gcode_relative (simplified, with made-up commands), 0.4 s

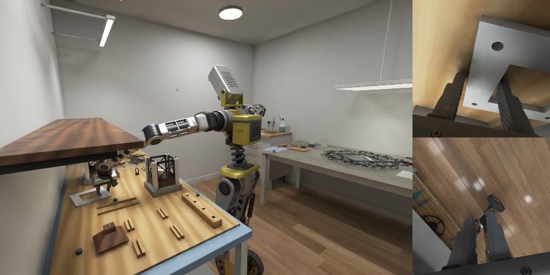R 329 -349 290, 0 0 -100, -56 -83 0, 14. L 463 641 26, 50 -4 -87, 7 100 0, 41. Base. Camera -618 991 486, 65 -74 -17, -75 -66 -1

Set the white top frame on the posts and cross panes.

T2 G91 G1 X0.1 Y0.0 Z7.9 A0.0 B0.0 C0.0 S24.1
